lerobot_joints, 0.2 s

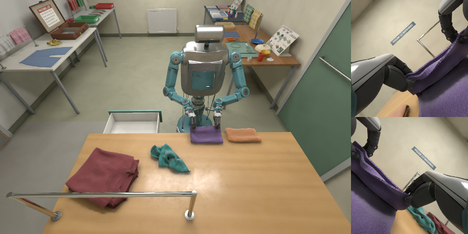R joints 18 16 -33 106 -41 -36 57, 587 -113 885, 75 7 -66, 66 7 75, 2, tips 15 38 124, 21 55 125, 4 56 125. L joints 40 23 -64 101 -44 -57 82, 587 55 886, 74 -9 -66, -66 7 -75, 2, tips 16 -38 123, 21 -56 125, 4 -55 124. Torso joints 279. Base. Camera 1354 -244 1793, -70 0 -72, 0 100 -1
{"right_j1.pos": 18.2, "right_j2.pos": 15.5, "right_j3.pos": -32.7, "right_j4.pos": 105.8, "right_j5.pos": -41.2, "right_j6.pos": -35.9, "right_j7.pos": 57.1, "right_grip.pos": 2, "right_thumb_x.pos": 15.3, "right_thumb_y.pos": 38.2, "right_thumb_z.pos": 123.8, "right_index_x.pos": 21.3, "right_index_y.pos": 55.1, "right_index_z.pos": 124.8, "right_middle_x.pos": 4.0, "right_middle_y.pos": 55.7, "right_middle_z.pos": 125.1, "left_j1.pos": 39.6, "left_j2.pos": 23.0, "left_j3.pos": -64.1, "left_j4.pos": 101.2, "left_j5.pos": -44.1, "left_j6.pos": -57.3, "left_j7.pos": 82.1, "left_grip.pos": 2, "left_thumb_x.pos": 15.7, "left_thumb_y.pos": -38.0, "left_thumb_z.pos": 123.4, "left_index_x.pos": 20.8, "left_index_y.pos": -55.6, "left_index_z.pos": 124.7, "left_middle_x.pos": 4.3, "left_middle_y.pos": -55.1, "left_middle_z.pos": 124.0, "t1.pos": 278.9, "forward.pos": 0.0, "left.pos": 0.0, "turn_left.pos": 0.0}

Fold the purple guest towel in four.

{"right_j1.pos": 13.0, "right_j2.pos": 13.2, "right_j3.pos": -30.1, "right_j4.pos": 104.7, "right_j5.pos": -51.5, "right_j6.pos": -29.8, "right_j7.pos": 63.2, "right_grip.pos": 0, "right_thumb_x.pos": 17.2, "right_thumb_y.pos": 56.4, "right_thumb_z.pos": 116.7, "right_index_x.pos": 20.1, "right_index_y.pos": 44.1, "right_index_z.pos": 120.4, "right_middle_x.pos": 4.0, "right_middle_y.pos": 50.7, "right_middle_z.pos": 122.5, "left_j1.pos": 36.1, "left_j2.pos": 23.0, "left_j3.pos": -64.9, "left_j4.pos": 100.2, "left_j5.pos": -52.2, "left_j6.pos": -56.6, "left_j7.pos": 87.0, "left_grip.pos": 0, "left_thumb_x.pos": 16.8, "left_thumb_y.pos": -53.7, "left_thumb_z.pos": 117.1, "left_index_x.pos": 19.8, "left_index_y.pos": -44.7, "left_index_z.pos": 120.7, "left_middle_x.pos": 4.6, "left_middle_y.pos": -52.0, "left_middle_z.pos": 122.2, "t1.pos": 278.6, "forward.pos": -0.2, "left.pos": -0.3, "turn_left.pos": 0.0}
